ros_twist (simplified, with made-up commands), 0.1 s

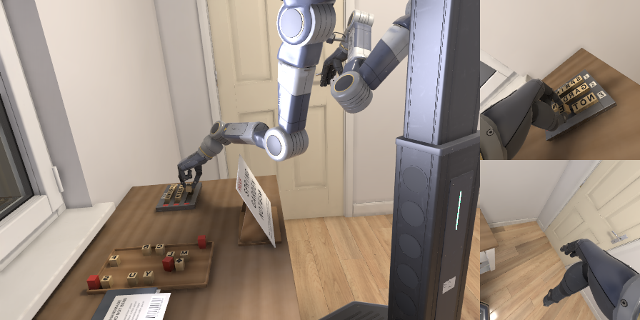R 422 -165 334, 0 0 -100, 100 0 0, 96, tips 15 -12 123, 21 106 124, 4 106 125, -13 107 122, -28 104 102. L 533 410 57, 8 14 -99, -48 -86 -16, 6, tips 15 -33 124, 16 -63 125, 6 -45 63, -10 -42 56, -22 -42 51. Base. Camera -587 724 550, 85 -40 -34, -46 -88 -10

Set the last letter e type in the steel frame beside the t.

right_twist: {linear: {x: 0.000, y: 0.000, z: 0.000}, angular: {x: 0.00, y: 0.00, z: 0.00}}
right_gripper: {position: 0.096}
right_thumb: {thumb_x: 0.000, thumb_y: 0.000, thumb_z: 0.000}
right_index: {index_x: 0.000, index_y: 0.000, index_z: 0.000}
right_middle: {middle_x: 0.000, middle_y: 0.000, middle_z: 0.000}
right_ring: {ring_x: 0.000, ring_y: 0.000, ring_z: 0.000}
right_little: {little_x: 0.000, little_y: 0.000, little_z: 0.000}
left_twist: {linear: {x: 0.000, y: 0.009, z: -0.022}, angular: {x: 0.00, y: 0.00, z: 0.00}}
left_gripper: {position: 0.000}
left_thumb: {thumb_x: 0.000, thumb_y: 0.000, thumb_z: 0.000}
left_index: {index_x: 0.000, index_y: 0.000, index_z: 0.000}
left_middle: {middle_x: 0.000, middle_y: 0.000, middle_z: 0.000}
left_ring: {ring_x: 0.000, ring_y: 0.000, ring_z: 0.000}
left_little: {little_x: 0.000, little_y: 0.000, little_z: 0.000}
cmd_vel: {linear: {x: 0.000, y: 0.000}, angular: {z: 0.00}}
